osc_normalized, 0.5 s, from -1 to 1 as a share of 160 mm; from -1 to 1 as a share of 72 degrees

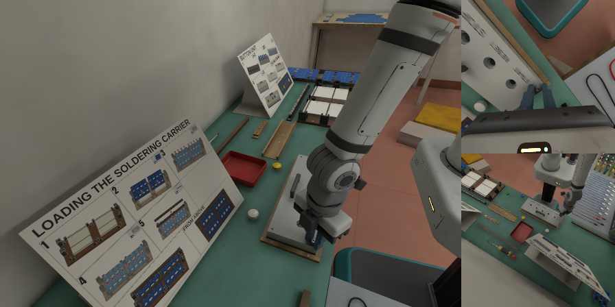R 410 246 849, 0 0 -100, -77 64 0, 17. Base. Camera 451 613 1370, 30 -73 -61, -94 -33 -6

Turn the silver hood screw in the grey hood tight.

[0.000, 0.000, 0.018, 0.000, 0.001, 0.484, 0.70, 0.000, 0.000, 0.000]
